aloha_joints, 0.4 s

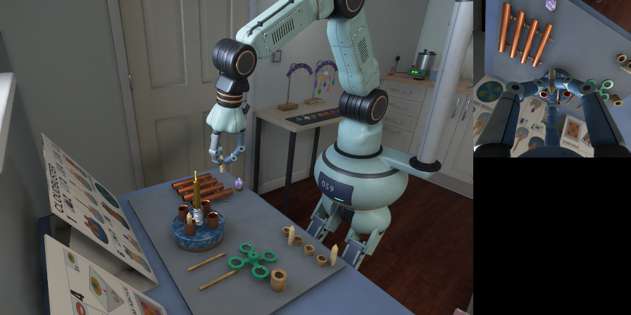R joints 1 21 90 -9 59 -80, 522 -45 187, 5 -13 -99, 12 98 -13, 9, tips 0 -13 146, 11 6 146, -10 6 146. Torso joints 273. Base. Camera 896 515 509, -54 -72 -43, -80 60 1
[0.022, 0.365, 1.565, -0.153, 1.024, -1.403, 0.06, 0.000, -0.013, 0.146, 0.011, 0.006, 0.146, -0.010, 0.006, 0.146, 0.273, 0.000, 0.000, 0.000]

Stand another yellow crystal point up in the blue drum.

[0.135, 0.588, 1.218, 0.147, 1.152, -2.179, 0.00, 0.000, -0.010, 0.145, 0.008, 0.002, 0.144, -0.006, 0.004, 0.144, 0.273, 0.000, 0.000, 0.000]
